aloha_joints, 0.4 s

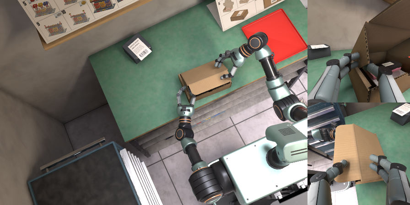R joints 25 -1 90 47 -107 31, 535 -69 1011, 1 71 -71, 98 -16 -15, 52, tips 0 -36 145, 12 33 146, -12 33 146. L joints -8 -3 80 123 -34 -41, 554 107 914, 89 -46 5, -46 -89 -1, 0, tips 0 9 146, 12 -6 145, -12 -7 146. Torso joints 801. Base. Camera 32 282 2571, 30 0 -95, -40 -91 -13
[-0.143, -0.059, 1.395, 2.149, -0.591, -0.714, 0.00, 0.000, 0.009, 0.146, 0.012, -0.006, 0.145, -0.012, -0.007, 0.146, 0.434, -0.009, 1.573, 0.820, -1.865, 0.535, 0.41, 0.000, -0.036, 0.145, 0.012, 0.033, 0.146, -0.012, 0.033, 0.146, 0.801, 0.000, 0.000, 0.000]

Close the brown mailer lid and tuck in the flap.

[-0.140, -0.056, 1.399, 2.131, -0.592, -0.689, 0.00, 0.000, -0.021, 0.127, 0.012, 0.011, 0.138, -0.012, 0.012, 0.137, 0.475, -0.095, 1.471, 0.578, -1.854, 0.130, 0.31, 0.000, -0.032, 0.146, 0.012, 0.034, 0.146, -0.012, 0.033, 0.146, 0.801, 0.000, 0.000, 0.000]
